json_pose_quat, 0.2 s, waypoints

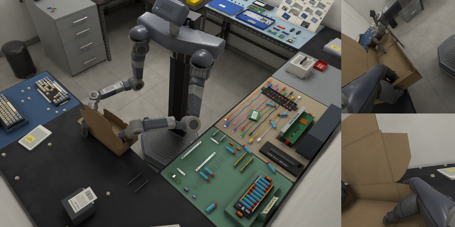R 554 -211 805, 33 78 -53, 93 -18 32, 94, tips 24 -3 125, 21 108 123, 4 105 125, -12 106 122, -28 104 102. L 514 19 813, 8 14 -99, 10 98 15, 4, tips 15 -36 124, 21 -55 124, 5 -56 121, -12 -56 120, -27 -58 109. Base. Camera 1137 666 2075, -57 -34 -75, -54 84 3
{"right": {"position": [0.554, -0.211, 0.805], "rotation": [0.183, -0.622, -0.615, -0.448], "gripper": 0.094, "thumb": [0.024, -0.003, 0.125], "index": [0.021, 0.108, 0.123], "middle": [0.004, 0.105, 0.125], "ring": [-0.012, 0.106, 0.122], "little": [-0.028, 0.104, 0.102]}, "left": {"position": [0.514, 0.019, 0.813], "rotation": [0.039, 0.051, 0.995, 0.072], "gripper": 0.004, "thumb": [0.015, -0.036, 0.124], "index": [0.021, -0.055, 0.124], "middle": [0.005, -0.056, 0.121], "ring": [-0.012, -0.056, 0.120], "little": [-0.027, -0.058, 0.109]}, "base": [0.000, 0.000, 0.000]}

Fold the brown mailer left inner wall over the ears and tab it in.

{"right": {"position": [0.553, -0.205, 0.791], "rotation": [0.185, -0.620, -0.617, -0.448], "gripper": 0.095, "thumb": [0.012, -0.012, 0.121], "index": [0.020, 0.109, 0.122], "little": [-0.028, 0.104, 0.103]}, "left": {"position": [0.514, 0.016, 0.804], "rotation": [0.036, 0.054, 0.995, 0.077], "gripper": 0.006, "thumb": [0.015, -0.036, 0.123], "index": [0.020, -0.058, 0.125], "middle": [0.005, -0.059, 0.122], "ring": [-0.012, -0.060, 0.121], "little": [-0.027, -0.061, 0.109]}}
